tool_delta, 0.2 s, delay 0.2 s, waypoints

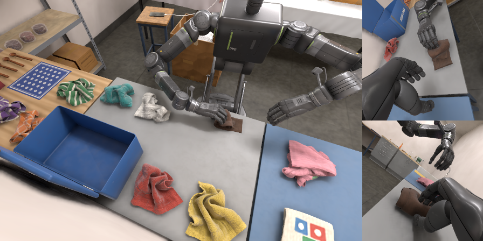R 193 707 473, 60 78 -17, 75 -62 -22, 27, tips 15 25 124, 21 68 125, 4 67 125, -13 67 122, -28 68 109. L 407 587 398, 0 100 0, 100 0 1, 55, tips 14 -12 125, 21 -82 125, 4 -82 126, -13 -82 122, -28 -85 109. Base. Camera 1514, 0 84 54, 100 0 0

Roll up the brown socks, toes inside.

R500501506488500500489t500506501i500494500m500495500r500495500l500496500 L500500500500500501499t500500500i500500500m500500500r500499500l500500500 B500499500
